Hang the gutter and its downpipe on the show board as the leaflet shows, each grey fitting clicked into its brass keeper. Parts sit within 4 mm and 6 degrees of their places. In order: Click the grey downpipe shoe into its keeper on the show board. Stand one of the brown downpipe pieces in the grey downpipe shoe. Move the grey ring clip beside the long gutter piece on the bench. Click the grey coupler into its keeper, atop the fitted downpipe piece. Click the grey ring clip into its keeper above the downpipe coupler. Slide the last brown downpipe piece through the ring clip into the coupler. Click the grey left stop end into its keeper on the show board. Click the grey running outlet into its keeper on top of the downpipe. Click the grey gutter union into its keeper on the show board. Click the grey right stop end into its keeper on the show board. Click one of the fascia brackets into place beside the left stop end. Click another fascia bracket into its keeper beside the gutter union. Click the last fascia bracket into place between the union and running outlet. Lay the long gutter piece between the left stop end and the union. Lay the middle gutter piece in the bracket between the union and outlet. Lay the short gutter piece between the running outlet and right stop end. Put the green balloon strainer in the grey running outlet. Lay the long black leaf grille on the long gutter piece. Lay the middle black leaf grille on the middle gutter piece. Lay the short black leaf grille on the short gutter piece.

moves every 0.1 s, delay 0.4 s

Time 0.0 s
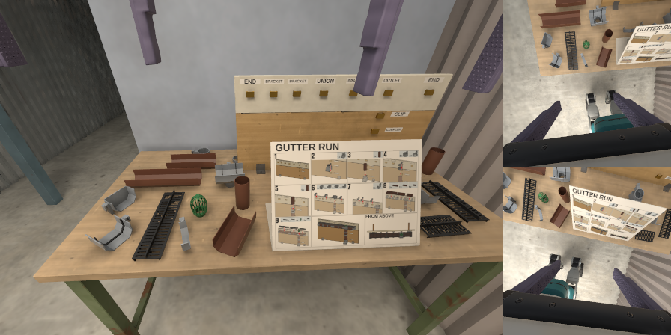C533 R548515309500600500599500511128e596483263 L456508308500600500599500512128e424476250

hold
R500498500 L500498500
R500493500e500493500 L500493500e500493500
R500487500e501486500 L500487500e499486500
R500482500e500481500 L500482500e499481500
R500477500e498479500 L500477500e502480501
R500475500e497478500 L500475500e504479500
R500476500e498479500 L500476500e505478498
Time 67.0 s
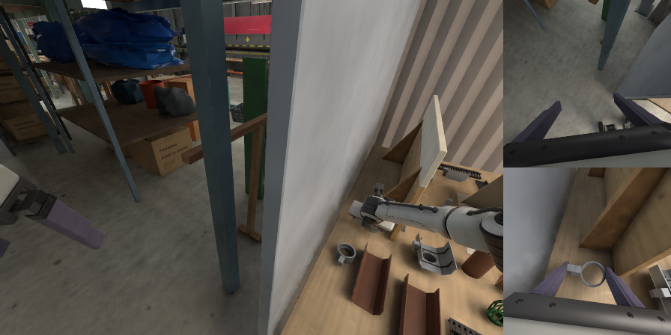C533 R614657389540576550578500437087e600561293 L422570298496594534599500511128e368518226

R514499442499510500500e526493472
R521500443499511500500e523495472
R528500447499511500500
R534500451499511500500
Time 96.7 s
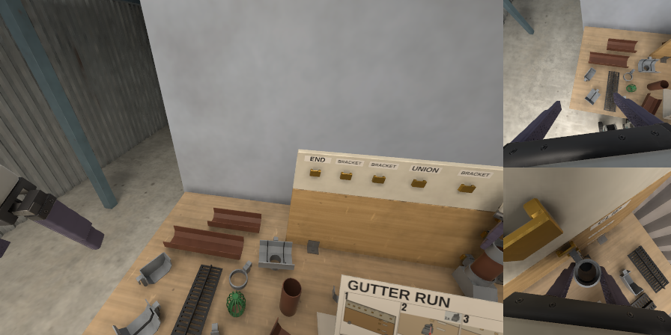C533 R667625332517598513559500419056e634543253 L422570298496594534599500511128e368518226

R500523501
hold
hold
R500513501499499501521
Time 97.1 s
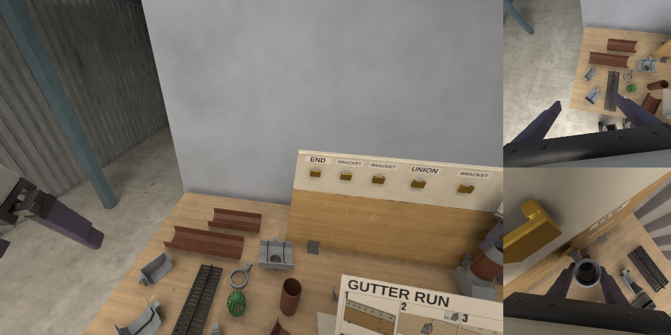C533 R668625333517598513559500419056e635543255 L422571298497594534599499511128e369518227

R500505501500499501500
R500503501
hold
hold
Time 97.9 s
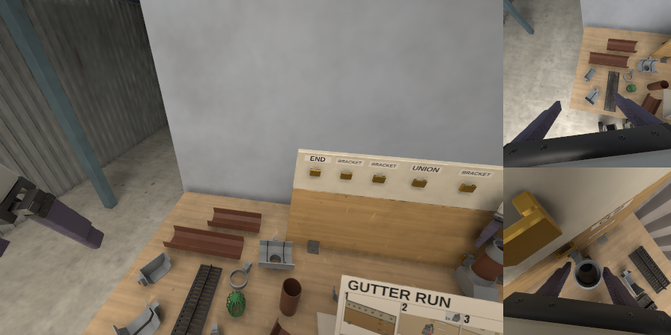C533 R667626332518598513559500419077e634543253 L422570298496594534599500511128e368518226

R497487498
R492473497500500500460
R480465496
R468465496500499500500
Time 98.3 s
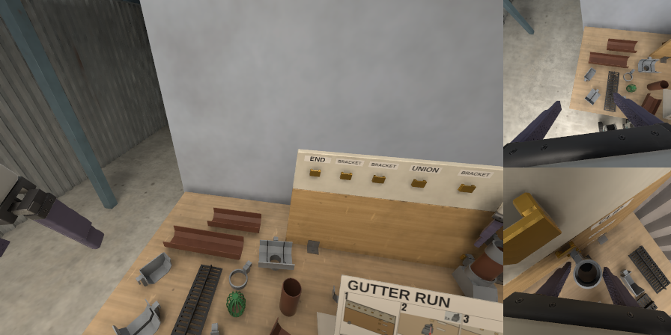C533 R667626332517598513559500419077e634543253 L422570298496594534599500511128e368518226

R455476498500498500500
R445489500500498500500
R441497502500498500500
R440501503500497500500
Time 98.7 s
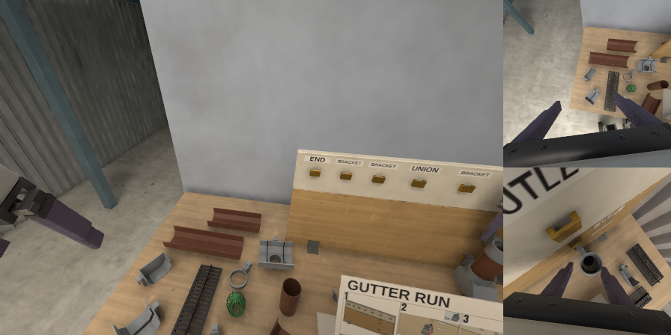C533 R660614331517598513559501419056e636542249 L422570298496594534599500511128e368518226

R439502503500497500500
R439502503500498500500e495494517 Le500500500
R440503503500498500500e493492521
R440503503500497501500
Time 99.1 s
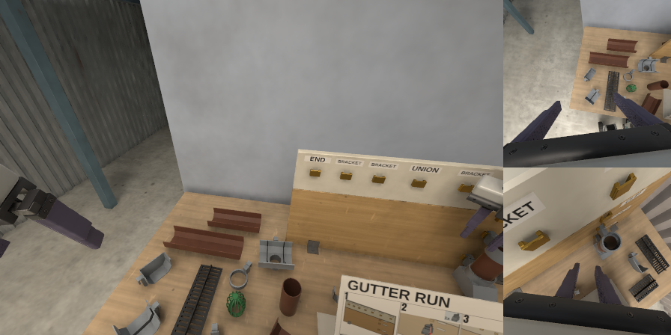C533 R637609331518597515562500421037e636542246 L422570298496594534599500511128e368518226

R440505502500497501500
R440505502501498500500
R441507503500498500500
R441509503500497500500e476493538
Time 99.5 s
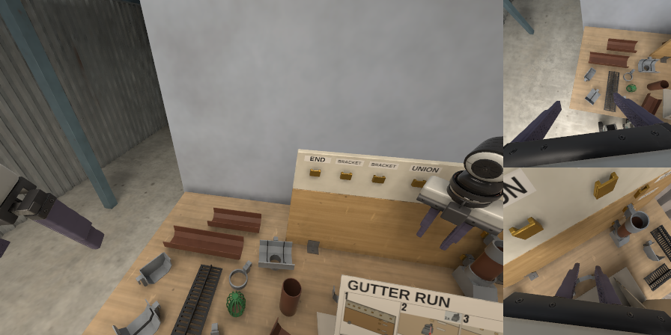C533 R610610332519597516565500424037e634540254 L422570298496594534599500511128e368518226

R441511503
R441512503501498500500
R442514502501497500500
R443515503
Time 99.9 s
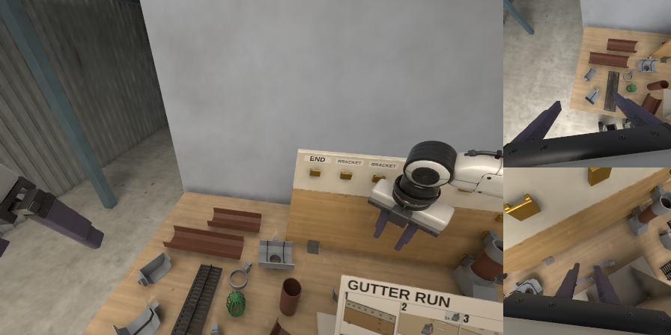C533 R584612333519597517567500426037e627538268 L422570298496594534599500511128e368518226

R443517503500498500500e457504533
R443519503501497500500
R444519503501497500500
R444520502
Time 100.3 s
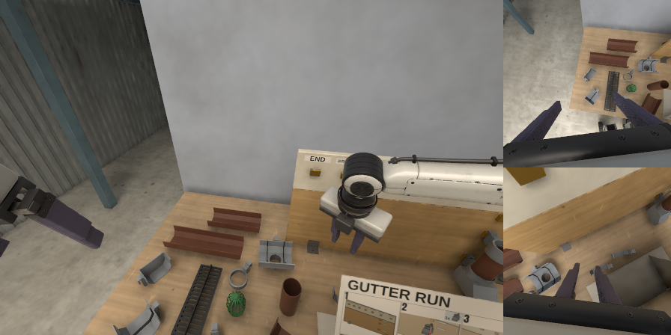C533 R561617334519596519570500428037e613537286 L422570298496594534599500511128e368518226

R444521502501498500500e449513517 Le499500500
R444520503501497500500e447513513
R444520503501497500500e447516508
R445521503501497500500e447518503
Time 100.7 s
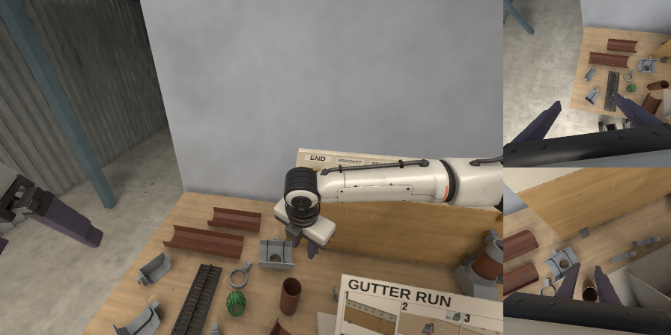C533 R532626335519596520572500431037e592540299 L422569298496594534599500512128e368518226

R450522504e449517499
R459524505501498501500e457517496
R475526506
R490525506501499500500
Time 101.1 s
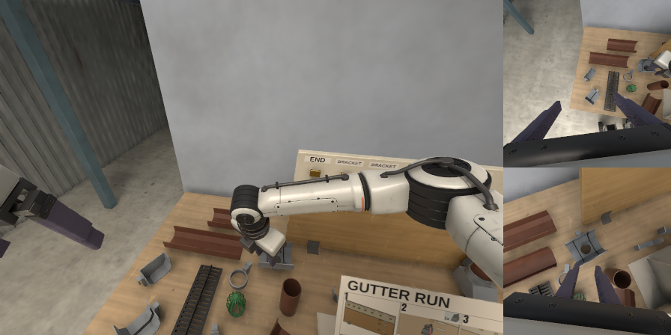C533 R508636336520596521575499433037e568548305 L422571298496594534599500511128e368519226

R498519505
R501512503
R502506502
R501502502
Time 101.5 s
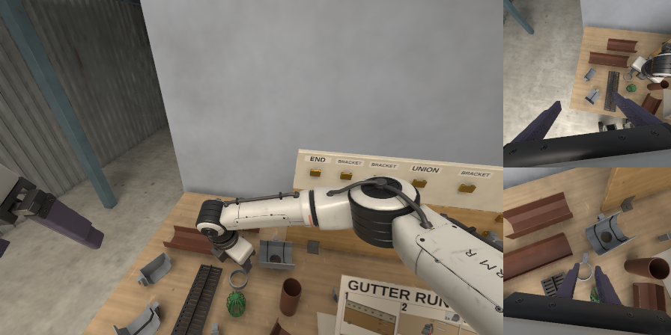C533 R492647338519596522576500435037e548556304 L422570298496594534599500511128e368518226

hold
hold
hold
R503508504500499501500
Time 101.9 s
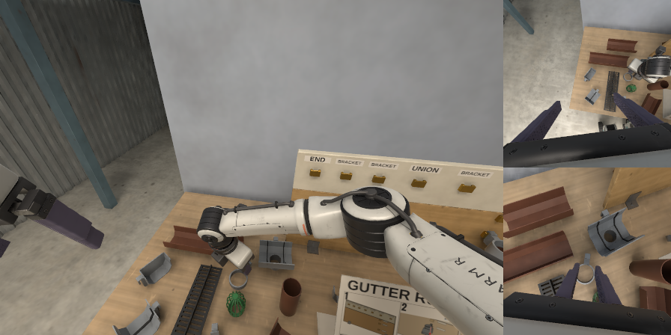C533 R492651339519596522576500435037e546560302 L422570298496594534599500511128e368518226

R505517508
R506520508500499500500
R504518506
R502513504
R501507502500500500463
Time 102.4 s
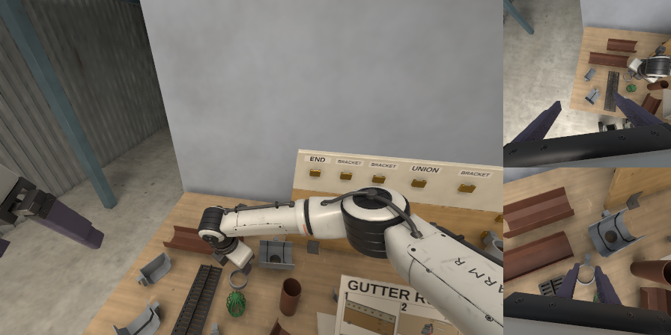C533 R493653340518596523577501436037e547560302 L422570298496594534599500511128e368518226

R501503500
R500502500
hold
hold
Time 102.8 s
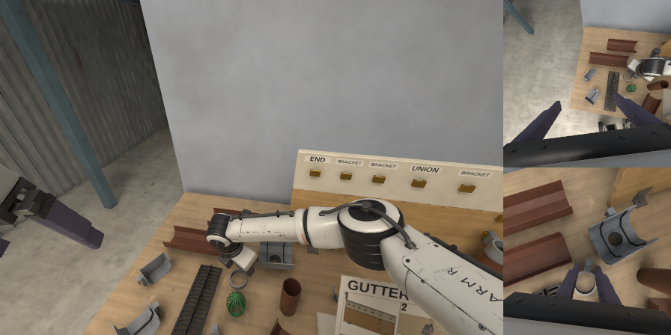C533 R495660342518596523577500436037e546565301 L422570298496594534599500511128e368518226

hold
hold
R500486499
R501471500e510479507
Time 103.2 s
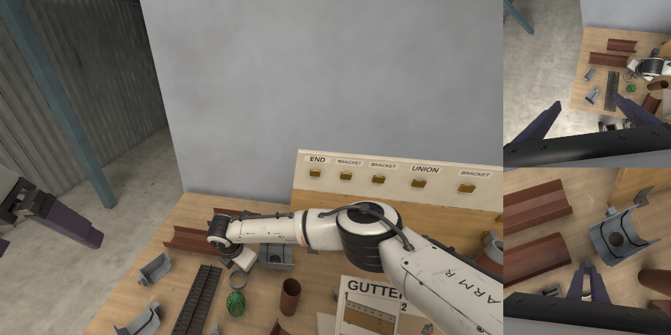C533 R495661343518596523577500436014e545566301 L422570298496594534599500511128e368518226

R507456501499498500500e517470510
R513448500499496500500e525467510
R523447500499492500500e536466508
R533452500498489500500
R544462501498485500500
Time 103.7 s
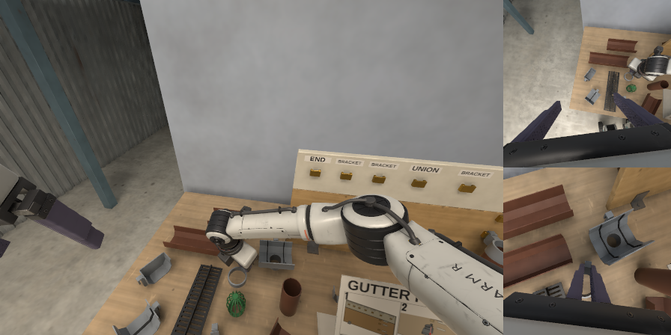C533 R495655343518596523577501436014e548561302 L422570298496594534599500511128e368518226

R552472501499482500500
R557483501499481500500e563485485
R559490500499480500500e563489478
R559494500500480500500e561493472
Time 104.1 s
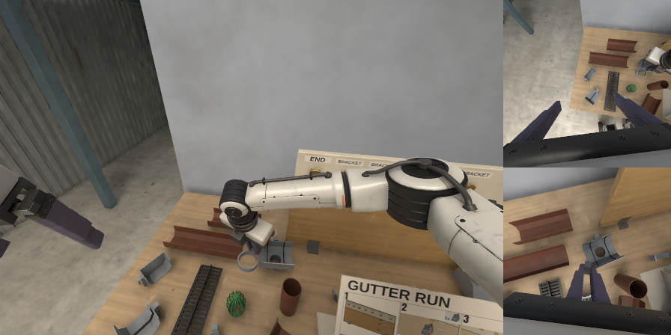C533 R505633343515596524584501446014e564547306 L422570298496594534599500511128e368519226

R558496500500481500500e555496468
R553497501500482499500e547497467
R546497500501484499500e536499470
R537497500501487499500
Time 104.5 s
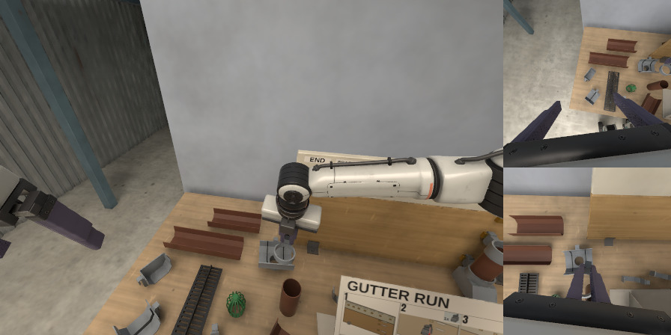C533 R529625343507596526596501472014e592541299 L422571298496594534599500511128e368519226

R529498500501490499500
R519498501501493499500
R510499501
R505499500500499500500
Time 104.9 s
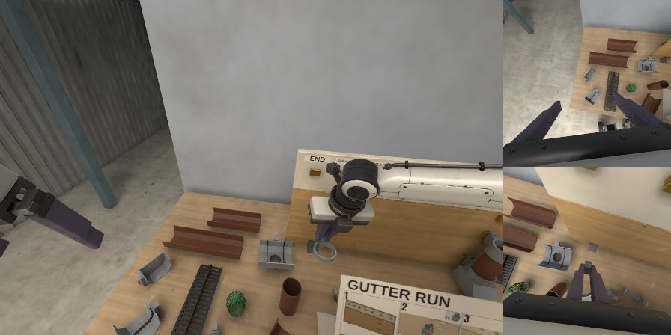C533 R552622343499596528600501500014e614539285 L422570298496594534599500511128e368518226

R502500500500499500500
hold
hold
R500500500
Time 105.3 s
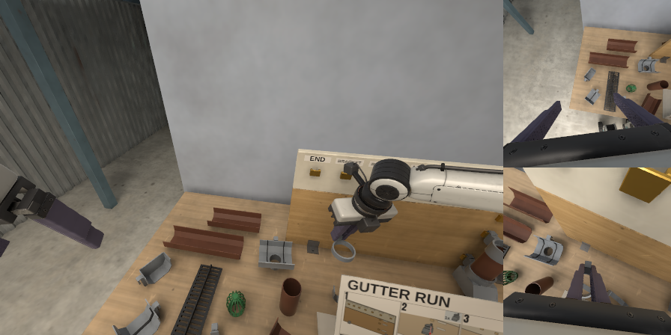C533 R561621344497596529599500511014e620539278 L422570298496594534599500511128e368518226

hold
B500500499
B502500490
B507500474
R501500500 L501500501 B511500457
B514499444
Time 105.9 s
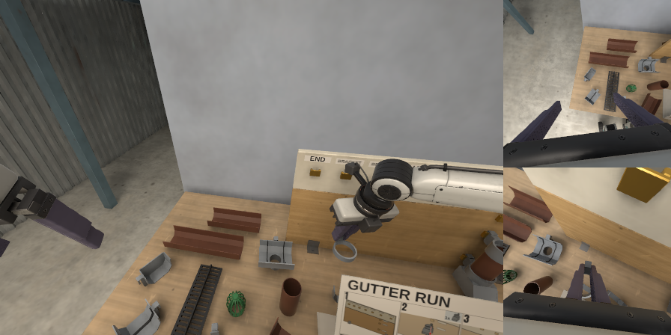C533 R562621344496596529599500512014e620539278 L422570298496594534599500511128e368518226

R502500500 L501500501 B516499438
B516499440
B513499448
B509500461
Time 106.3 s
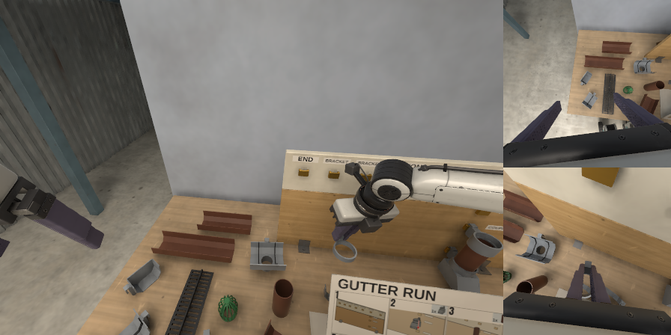C533 R562621344497596529599500511014e622539276 L422570298496594534599500511128e369518230

R499500499 B505500479
hold
R498499500 L498500499
L499500499
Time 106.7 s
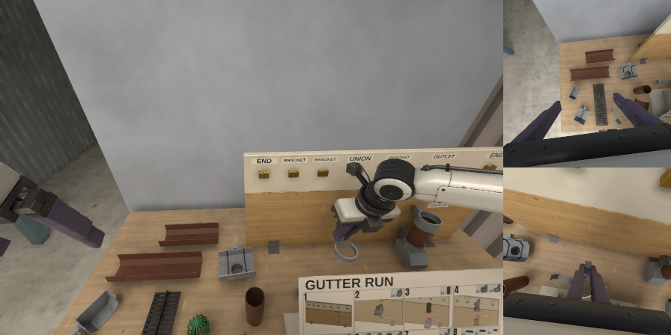C533 R562621343496596529599500512014e621539277 L422570298496594534599500512128e368518226

hold
hold
hold
R500500500
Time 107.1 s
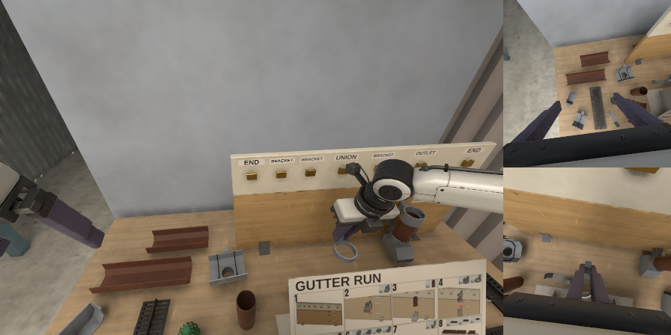C533 R562622344496596529599500512014e621539277 L422570298496594534599500512128e368518226

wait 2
R510495503
R523489507
R534483510
R542480513
R546478515
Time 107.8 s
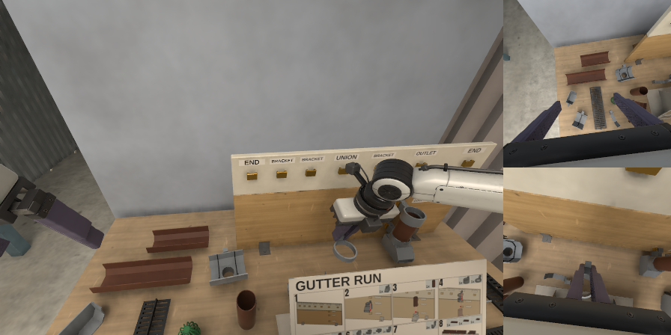C533 R562621344496596529599500511014e621539278 L422570298496594534599500511128e368518226

R548477515
R549477515500501499500
R549477515e503494494
R548477515e502493495
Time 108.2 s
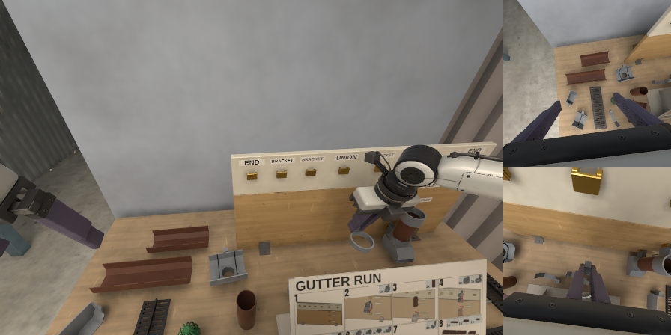C533 R575615348496596529599501512014e625539271 L422570298496594534599500511128e368518226

R547478515e500495499
R546478514e498496503
R544480514e496496506
R538486516e493497510
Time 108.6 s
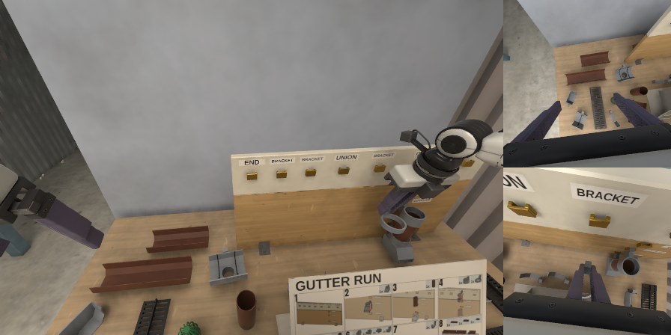C533 R597605355496596529599500511014e628537266 L422570298496594534599500511128e368518226

R531493517e490496515
R520504518500501499500
R510511518
R504511513
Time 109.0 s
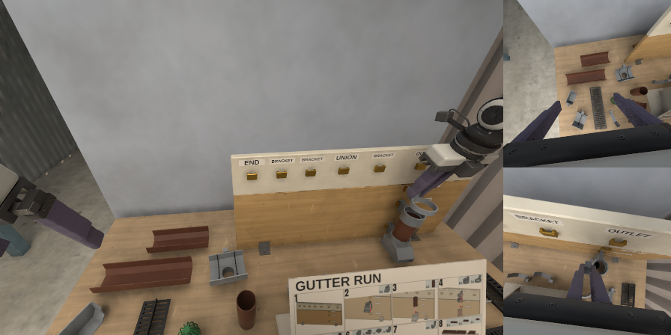C533 R617595361496596529599501511014e627535267 L422570298496594534599500511128e368518226

R501506507
R500503503
hold
hold
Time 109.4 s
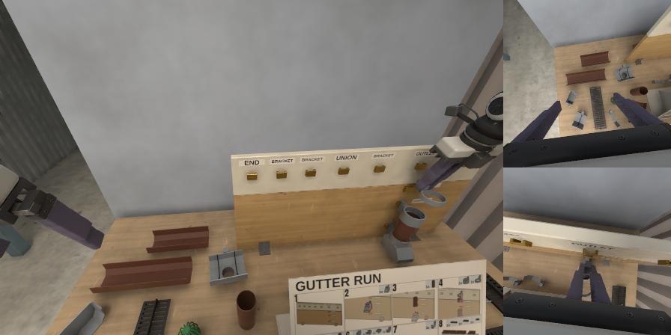C533 R626595368496596528599501511014e622535275 L422570298496594534599500511128e368519226

R500500500
hold
hold
R500491499
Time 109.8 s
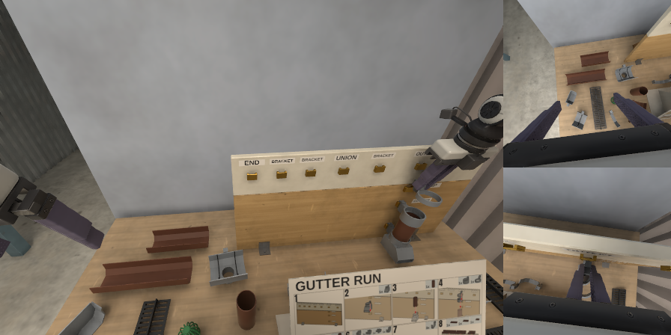C533 R627598371497596529599500510014e621536277 L422570298496594534599500511128e368518226

R502483499500499500500
R507488497500497500500
R513501494500495500500
R521516489500493500500
R527528485500491500500
R527537480500488500500
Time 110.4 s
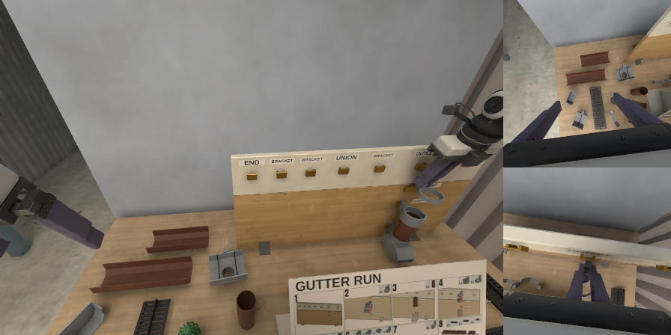C533 R627594371497596529599500511014e621535277 L422570298496594534599500511128e368518226

R523541475500486500500
R513542469500485500500
R502542465500485500500
R491540463500487500500
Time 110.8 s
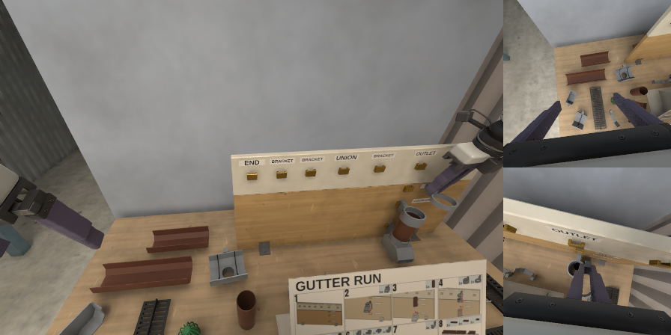C533 R636600366494596528598500521014e623538274 L422570298496594534599500511128e368518226

R483539463500488501500
R479540467500489501500
R481543472500491501500
R487543480500494500500
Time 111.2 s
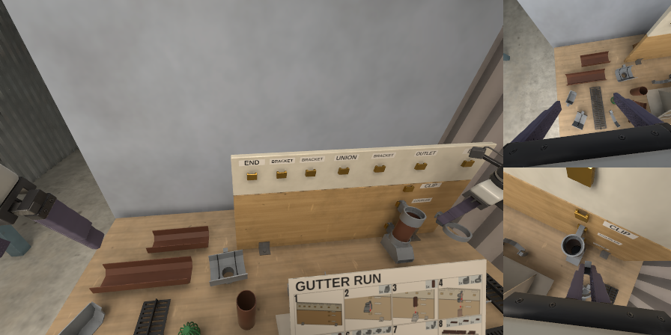C533 R642619353488596526590500543014e630544264 L422570298496594534599500511128e368518226

R492541489500496500500e498505505
R496535495e496505511
R499527499
R500518500
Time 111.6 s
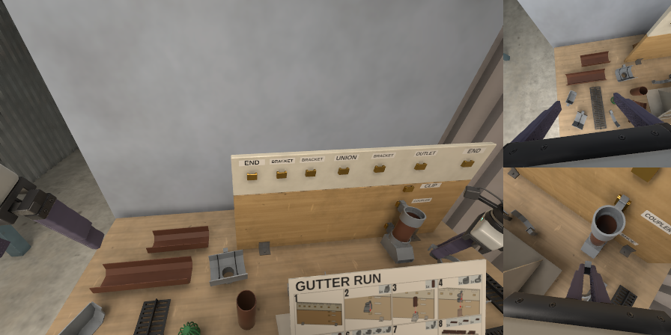C533 R634637339483596524582500557014e634547253 L422570298496594534599500511128e368519226

R500510500
R500504500
R500501500
hold
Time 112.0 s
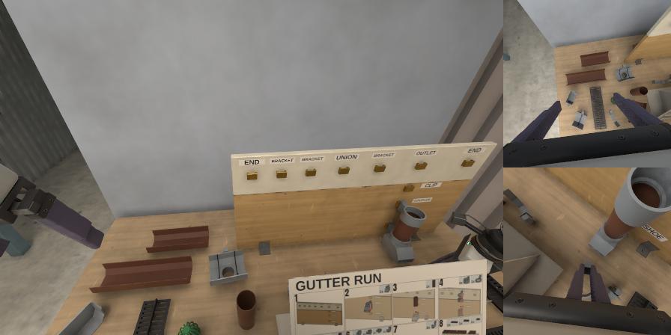C533 R632652336482596524580500560014e633549256 L422570298496594534599500511128e368518226

R500500500
hold
hold
R501506500
R501511500
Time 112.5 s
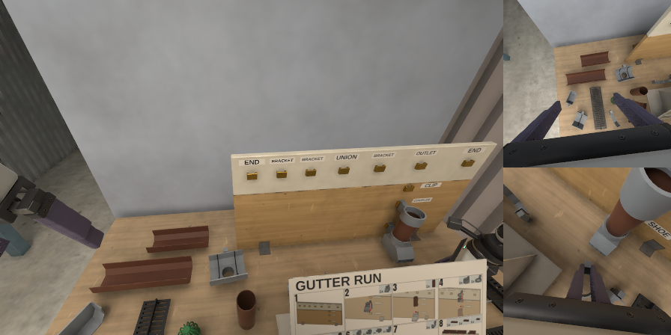C533 R632656336482596523580500560014e632551257 L422570298496594534599500511128e368518226

R501511500
R500509501
R500507500
R500504500
R500502500
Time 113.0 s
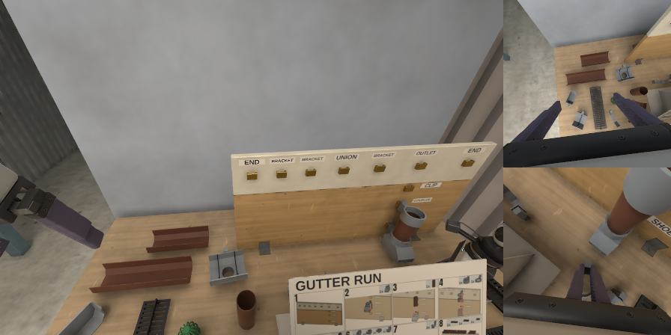C533 R632659335482596523580500560014e632552258 L422570298496594534599500511128e368518226

R500503500
hold
hold
R499505500500500500515
R499506500
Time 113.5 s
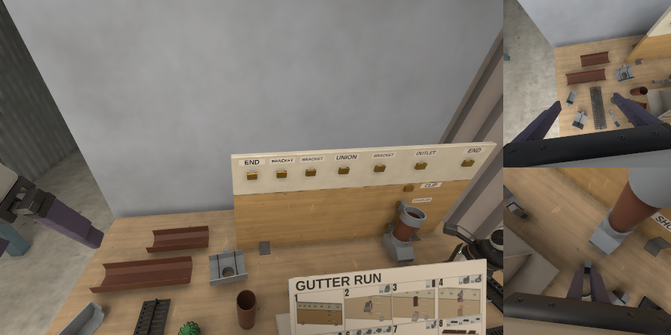C533 R632661336482596524580500560014e631553260 L422570298496594534599500511128e368518226

R499506500499501500500
hold
hold
hold
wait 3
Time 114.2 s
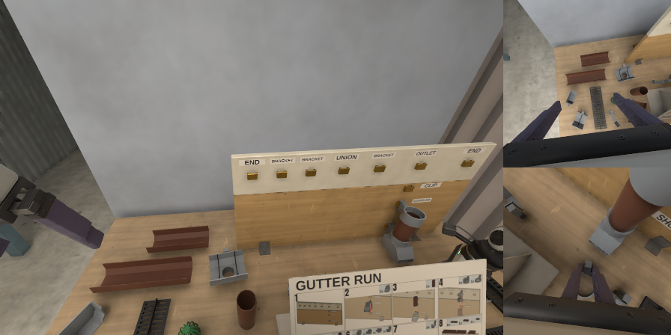C533 R632662336483596523581500559024e631554261 L422570298496594534599500511128e368518226

R502490497
R504480495
R504477494
R503479495
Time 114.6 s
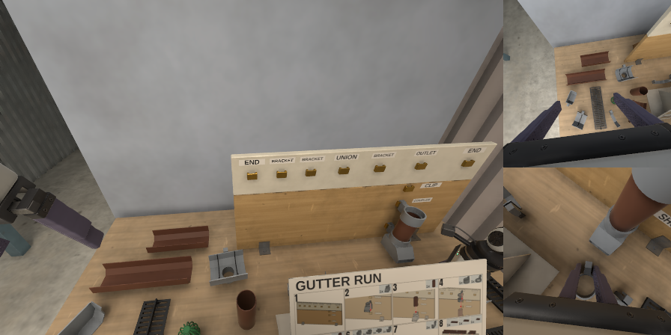C533 R632662336483596523581501559029e630554260 L422570298496594534599500511128e368518226

R503485496
R502492497
R501496500
hold
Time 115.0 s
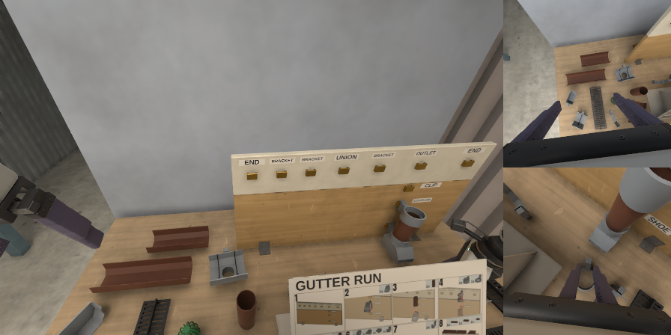C533 R633656334483596523581500559029e633551256 L422570298496594534599500511128e368518226

R500500500
hold
R500500500500500500508
R501499499
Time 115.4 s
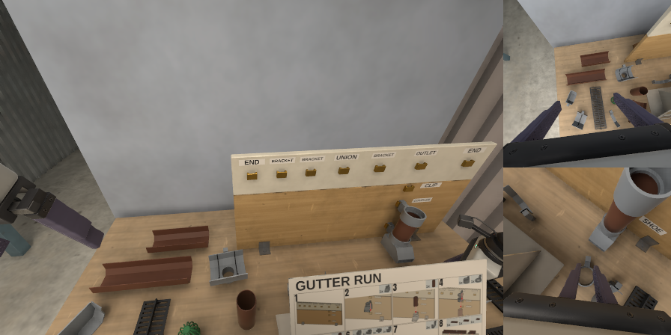C533 R634651333483596523581500559029e634549253 L422570298496594534599500511128e368518226

R502497499501499500500
R502497499
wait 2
R499509502
R498517504
